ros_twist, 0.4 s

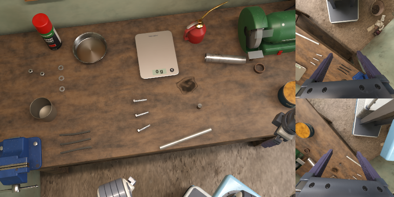R 329 -449 270, 0 0 -100, 0 100 0, 80. L 593 -14 272, 0 0 -100, 0 100 0, 80. Camera 542 -64 1210, 18 -24 -95, -80 -60 0

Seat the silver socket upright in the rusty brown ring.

right_twist: {linear: {x: 0.000, y: 0.001, z: -0.072}, angular: {x: 0.00, y: 0.00, z: 0.00}}
right_gripper: {position: 0.080}
left_twist: {linear: {x: 0.000, y: 0.000, z: -0.072}, angular: {x: 0.00, y: 0.00, z: 0.00}}
left_gripper: {position: 0.080}
